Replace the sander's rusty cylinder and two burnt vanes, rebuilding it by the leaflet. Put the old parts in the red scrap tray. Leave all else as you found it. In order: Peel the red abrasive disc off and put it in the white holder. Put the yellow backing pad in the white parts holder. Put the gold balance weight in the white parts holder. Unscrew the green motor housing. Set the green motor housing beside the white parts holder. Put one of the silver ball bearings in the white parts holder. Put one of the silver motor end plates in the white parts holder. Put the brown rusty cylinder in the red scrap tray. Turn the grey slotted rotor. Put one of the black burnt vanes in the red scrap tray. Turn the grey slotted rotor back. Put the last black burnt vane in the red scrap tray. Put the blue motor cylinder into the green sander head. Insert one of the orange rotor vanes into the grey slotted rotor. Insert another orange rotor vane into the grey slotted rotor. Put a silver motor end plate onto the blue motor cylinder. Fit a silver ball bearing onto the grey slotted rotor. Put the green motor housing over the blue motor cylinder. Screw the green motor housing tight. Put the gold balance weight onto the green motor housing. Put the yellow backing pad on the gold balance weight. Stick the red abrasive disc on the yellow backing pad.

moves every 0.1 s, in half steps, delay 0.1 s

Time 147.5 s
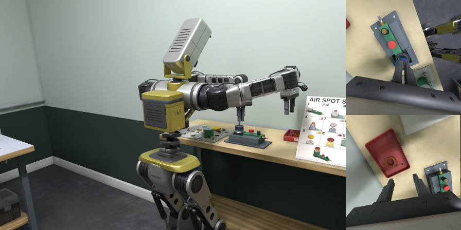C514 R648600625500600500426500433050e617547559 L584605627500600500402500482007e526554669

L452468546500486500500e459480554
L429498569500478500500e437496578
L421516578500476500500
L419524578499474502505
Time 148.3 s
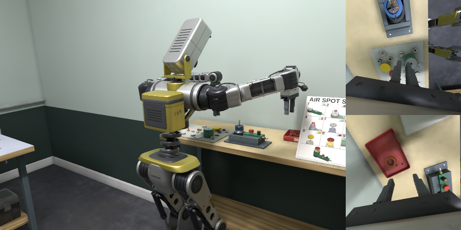C514 R648600625500600500426500433050e617547559 L554605655501600500412500452012e497553695

L419528578500474500500e395510534
L419526578500474500500
L419526578500476503500
L420526577500476503500
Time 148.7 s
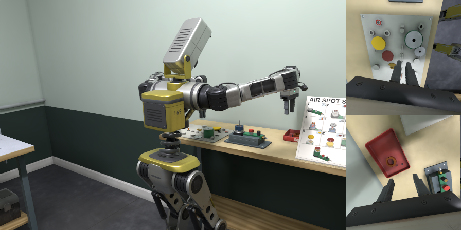C514 R648600625500600500426500433050e617547559 L535611673501600500423500436012e473555703

L421526575502476501500
L434534562500480500500
L457552540500488500500
L480556522502494501500
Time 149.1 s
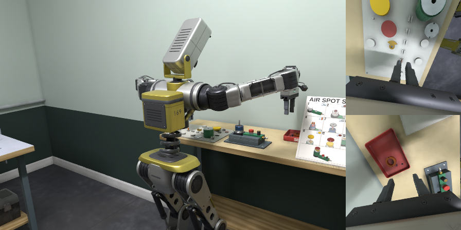C514 R648600625500600500426500433050e617547559 L520618687501600499435500424012e450559703

L494546508
L499528502500498500500
L500512500
L500502500
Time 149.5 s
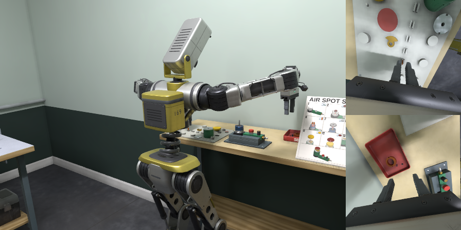C514 R648600625500600500426500433050e617547559 L518627689500600500436500423012e447563702

hold
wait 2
L502510501500502500500
L502518501500504500500
L503520500500504500500e504502501
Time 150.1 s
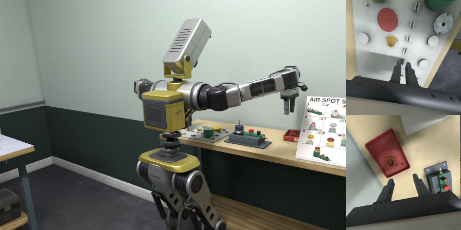C514 R648600625500600500426500433050e617547559 L518628689500600500436500423012e448564702

L501518498e504498501
L500510500
hold
hold
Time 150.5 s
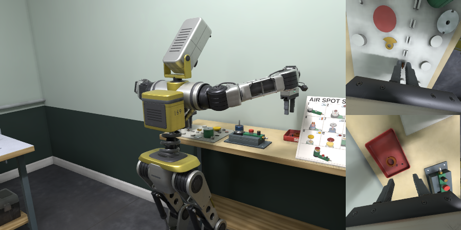C514 R648600625500600500426500433050e617546559 L518631689500600500434500424012e448564703

L500500500500500500497
hold
L500500500500502500497
hold
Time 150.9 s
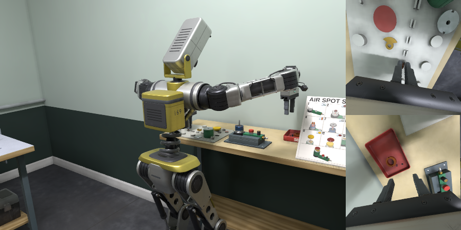C514 R648600625500600500426500433050e617546559 L518631689500600500434500424009e448564703

L500500500500500500497
hold
hold
L500500500500500500506
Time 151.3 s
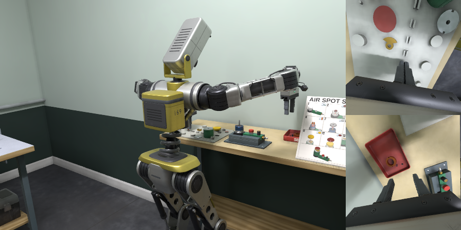C514 R648600625500600500426500433050e617546559 L518631689500600500434500425001e448564703

hold
hold
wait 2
L500482500
L500462500
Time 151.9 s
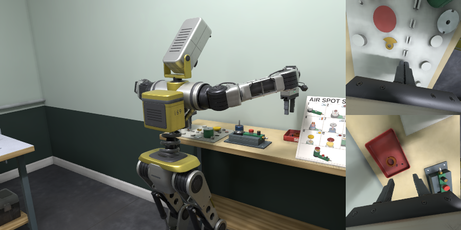C514 R648600625500600500426500433050e617546559 L518631689500600500434500425002e448564703

L500440500
L501428498500498500500
L516430487500486500500
L535440472499472502500
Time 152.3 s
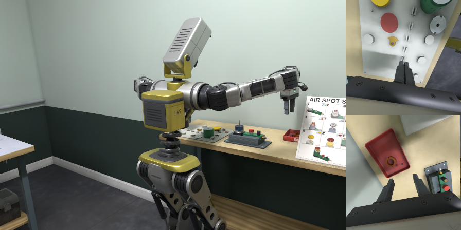C514 R648600625500600500426500433050e617546559 L518619689501600500435500424002e447560702

L560456451499454502500
L580472436500438500500e603476503
L588478430500432500500
L586478428500430500500
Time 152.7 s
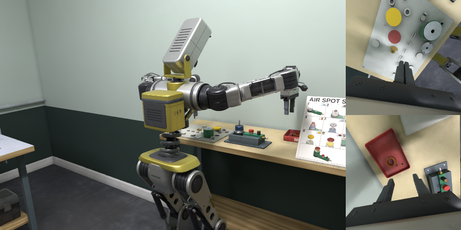C514 R648600625500600500426500433050e617547559 L531609679500600500463500407002e463555704

L586476428500428500500
L588476427498428499500
L588478427500430497500e602476457
L586478428501430498500e596472449
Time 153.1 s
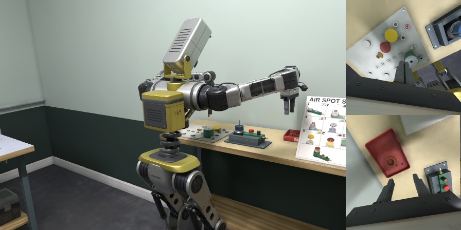C514 R648600625500600500426500433050e617547559 L551604663499600500517500401002e488551699

L588478430500430500500e592478441
L588478430498430499500e584480434
L584478432500432497500
L577482436501436498500
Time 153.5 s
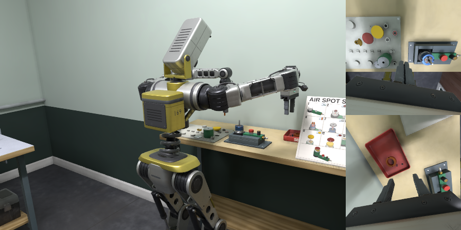C514 R648600625500600500426500433050e617547559 L570599647499600500565500424002e510546686

L560502451501450498500
L542524467500466497500
L521534486
L507534498500496500500
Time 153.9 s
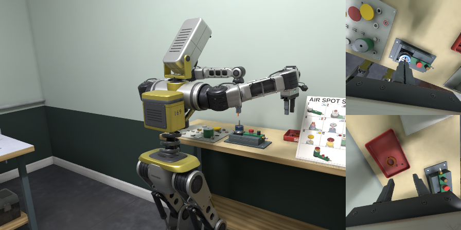C514 R648600624500600500426500433050e617547559 L584599636500600500589500454002e522545672

L500522500
hold
hold
hold
hold
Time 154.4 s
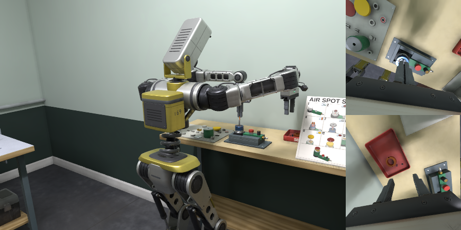C514 R648600625500600500426500433050e617547559 L585604635500600500590500456002e523548672

hold
L502502501500498500500
L502504501
L500508500500498500500
L500510500
L500510500
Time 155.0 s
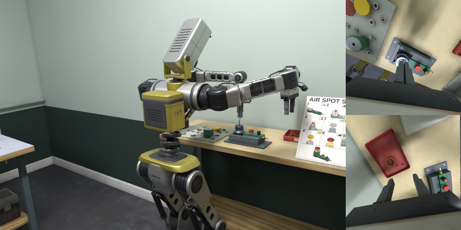C514 R648600625500600500426500433050e617547559 L585604635500600500590500457002e523548672

L500510500
L500512500
L500512500
L500510500
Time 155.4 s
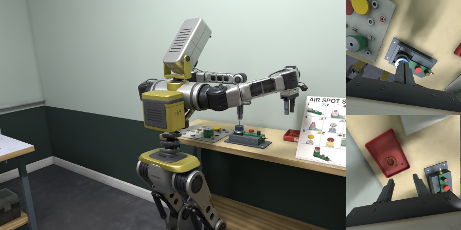C514 R648600625500600500426500433050e617547559 L585607636500600500590500457002e523550672

L500510500
L500512500
L500512500
L500510500
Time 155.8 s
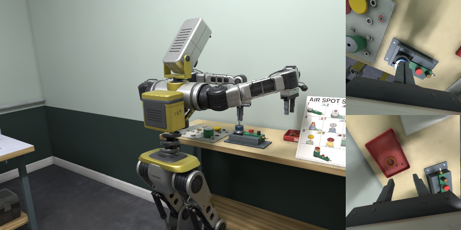C514 R648600625500600500426500433050e617547559 L585609636500600500590500457002e523551672

L500510500
L500510500
L500510500
L500510500
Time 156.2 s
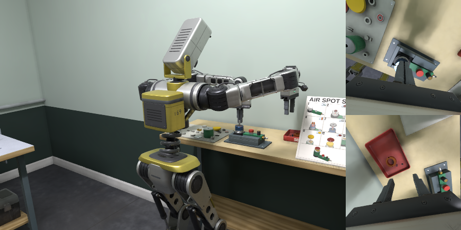C514 R648600625500600500426500433050e617547559 L585612636500600500590500457002e523552672

L500510500e501498498
L500512500
L500508500
hold
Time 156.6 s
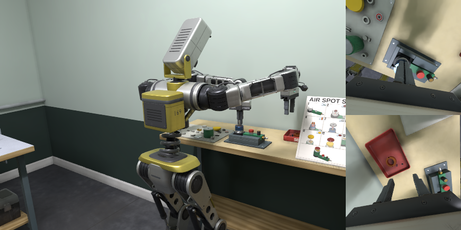C514 R648600625500600500426500433050e617547559 L585614636500600500590500457002e524553672

hold
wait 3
L500500500500500500510
L500500500500500500507
hold
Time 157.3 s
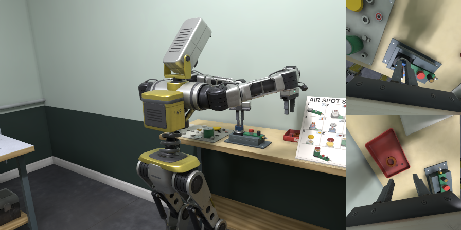C514 R648600625500600500426500433050e617547559 L585615636500600500590500457012e524553672

hold
L500490500
L500474500
L500458497500506500500
